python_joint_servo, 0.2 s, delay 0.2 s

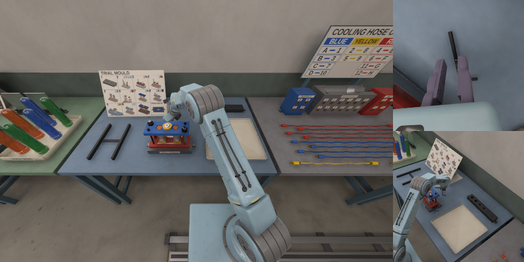R joints -30 49 -5 78 17 41 121, 650 345 46, 23 35 -91, 83 -56 0, 18. Torso joints 430. Base. Head 0 47. Camera 20 185 618, 68 0 -73, 0 -100 0
arm.servo_j([-0.518, 0.849, -0.083, 1.358, 0.294, 0.708, 2.104])
arm.gripper.move(0.018)
torso.move(0.430)
base.move(0.000, 0.000, 0.000)
head.move(0.000, 0.821)

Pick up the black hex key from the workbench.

arm.servo_j([-0.509, 0.880, -0.063, 1.374, 0.321, 0.656, 2.088])
arm.gripper.move(0.021)
head.move(-0.002, 0.821)
